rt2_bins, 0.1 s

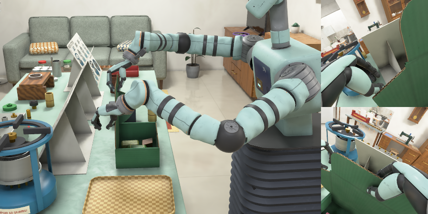R 655 0 1036, 1 38 -93, 100 0 1, 0, tips 13 34 103, 18 44 103, 2 44 104. L 694 161 965, 20 -37 -91, -98 -6 -19, 14, tips 13 -26 104, 17 -52 105, 3 -53 105. Base. Camera 591 1326 1468, -7 -93 -35, -100 7 0

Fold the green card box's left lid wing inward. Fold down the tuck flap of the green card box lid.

0 128 128 127 128 128 128 255 128 128 128 128 128 128 128 128 128 122 130 128 128 128 128 210 128 128 128 128 127 128 128 128 128 128 128 128
